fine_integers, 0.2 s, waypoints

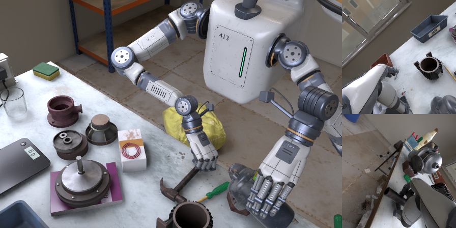R 306 79 -3, 20 2 -98, 12 99 4, 0, tips 18 35 106, 20 47 104, 6 45 59, -10 41 57, -22 41 52. L 446 327 246, 0 0 -100, -100 0 0, 96, tips 15 12 123, 21 -106 124, 4 -106 125, -13 -107 122, -28 -104 102. Camera 979 464 874, -60 -47 -64, -64 76 5
30559,7869,-316,1887,29392,458,0,1835,3516,10622,2018,4749,10420,602,4544,5950,-973,4084,5704,-2170,4085,5209,44624,32693,24579,-22210,22212,-2,9600,1504,1197,12309,2112,-10565,12424,396,-10619,12530,-1257,-10691,12154,-2817,-10436,10223

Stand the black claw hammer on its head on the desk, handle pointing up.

30448,7902,-533,1919,29432,448,0,2176,6184,8948,2412,2994,9187,622,4465,6288,-972,4286,5590,-2175,4197,5084,44629,32717,24569,-22216,22212,0,9600,1504,1197,12309,2112,-10565,12424,396,-10619,12530,-1257,-10691,12154,-2817,-10436,10223
